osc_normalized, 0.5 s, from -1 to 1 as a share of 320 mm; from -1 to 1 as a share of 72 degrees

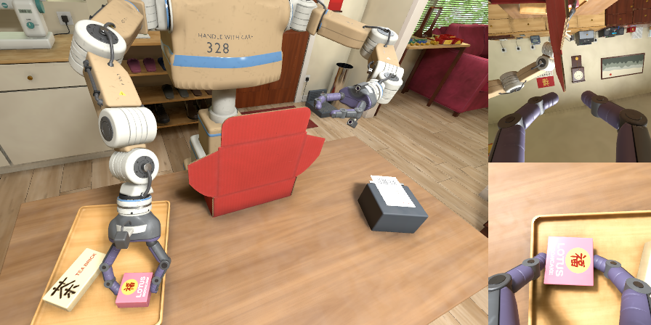R 643 -406 845, 54 -18 -82, -32 -95 0, 51, tips 0 -34 146, 0 33 146. L 515 62 1099, 21 -98 -5, 98 21 6, 28, tips 0 23 146, 0 -22 146. Base. Camera 908 -340 1353, -68 36 -64, 39 92 9

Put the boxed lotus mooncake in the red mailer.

[-0.107, 0.036, 0.189, 0.000, -0.001, 0.028, 0.44, 0.000, 0.010, -0.001, 0.000, -0.012, -0.001, 0.000, 0.000, 0.000, 0.000, 0.000, 0.000, 0.55, 0.000, 0.000, 0.000, 0.000, 0.000, 0.000, 0.000, 0.000, 0.000]
